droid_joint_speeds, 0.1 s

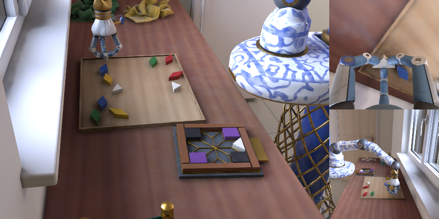R joints 33 71 6 51 -7 58 -124, 600 -313 36, 0 0 -100, -11 99 0, 20, tips 0 -19 132, 15 9 133, -15 8 132. Torso joints 567. Base. Camera 640 1050 667, -17 -82 -54, -98 18 3

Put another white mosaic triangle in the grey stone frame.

[-0.13, -0.61, 0.04, 1.19, -0.06, -0.58, 0.07, 0.96, 0.000, 0.000, 0.000, 0.000, 0.000, 0.000, 0.000, 0.000, 0.000, 0.000, 0.000, 0.000, 0.00]
